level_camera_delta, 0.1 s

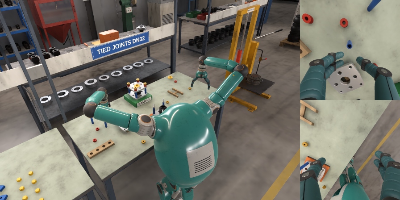R 380 890 1451, 0 100 0, 96 -1 -28, 121, tips 0 -70 145, 12 68 146, -12 68 147. L -388 1007 1239, 0 100 1, -10 -1 99, 30, tips 0 24 146, 12 -23 147, -12 -23 147. Base. Camera 1111, -3 57 82, 100 5 0

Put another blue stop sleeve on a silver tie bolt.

R500500500500500500499t500500500i500499500m500500500 L500500500500499500501t500500500i500500500m500500500 B500500500
